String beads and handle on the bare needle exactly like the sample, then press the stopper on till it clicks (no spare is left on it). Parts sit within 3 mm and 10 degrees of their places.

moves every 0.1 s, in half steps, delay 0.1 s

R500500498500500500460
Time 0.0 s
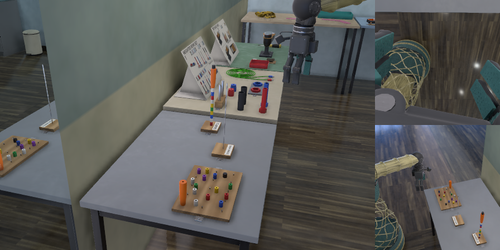C525 R593593537500600500553500585112e708512563

R492500495500500500460
R481500490500500500460
R462502479500500500460
R439506465500500500460
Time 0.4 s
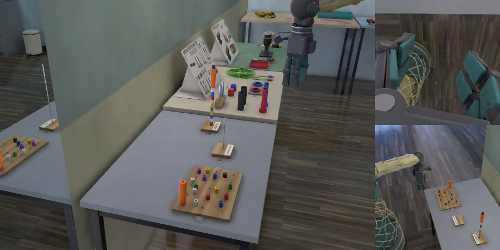C525 R590593536500600500553500585066e706511562

R421512457500500500465e414490474
R412520452e402496473
R410528452e400500471
R410534450e400506469
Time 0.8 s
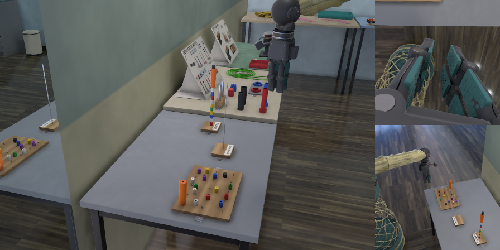C525 R573596527500600500553500585023e689509557

R412540450e402512469
R416548454e406516470
R419554457e408522470
R419558457e410528470
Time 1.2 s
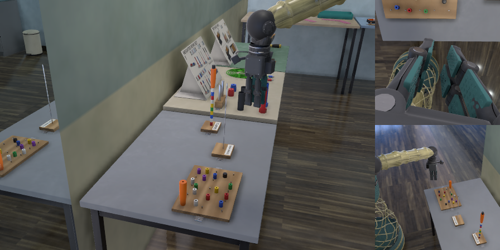C525 R555606516501600500553500585022e667511550

R423564457e412532470
R427568462e416536471
R433574464e420540471
R437578466e422544473
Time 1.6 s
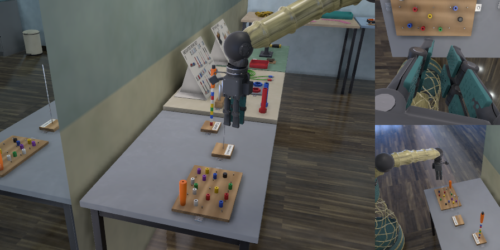C525 R538620507501600500553500585023e647518543

R441584469e426548473
R444588471e430552476
R452592474e436556478
R458594478e442556479
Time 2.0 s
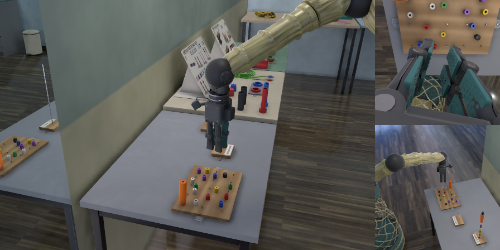C525 R525638501501600500553500585022e630528537

R467596483e447556483
R473594488e455554488
R485584493e465546491
R490568495e474538494
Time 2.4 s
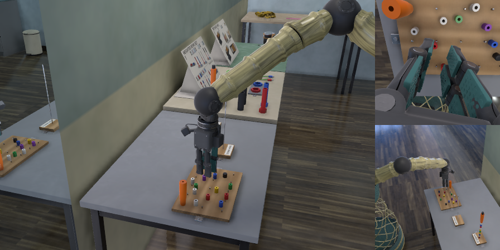C525 R519656497501600499553500585022e618541533

R496546500e484526499
R500530500e492514499
R502516500e496508500
R500506500e498504500
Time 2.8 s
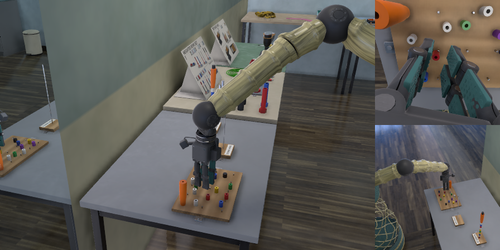C525 R518668497500600499553500585022e614547532

hold
hold
R502502500
R502510500
R500522500
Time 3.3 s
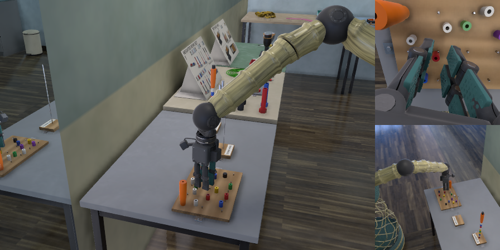C525 R518668497500600500553500585022e614547532

R500536500
R500544500e486526499
R500538500502502500500e490524501
R502524502e494512499
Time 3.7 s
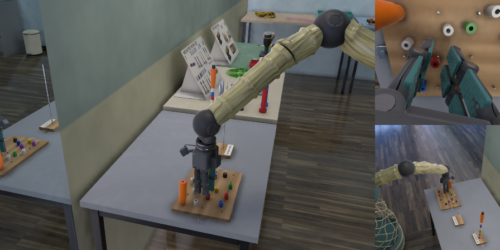C525 R518674497500600500553500585023e612551532

R502508500500500500500
R500502500
hold
hold
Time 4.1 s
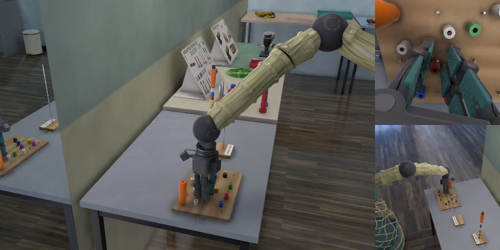C525 R518679497500600500553500585023e611553532

R502500500500500500478
hold
R500498500
hold
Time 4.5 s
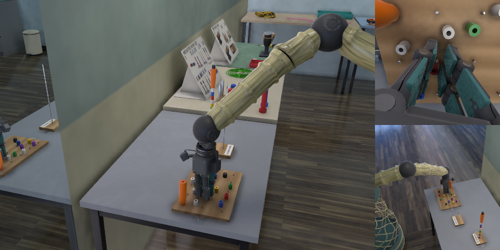C525 R518679497500600500553500585012e611553532

hold
R500488498
R500470500
R500440500
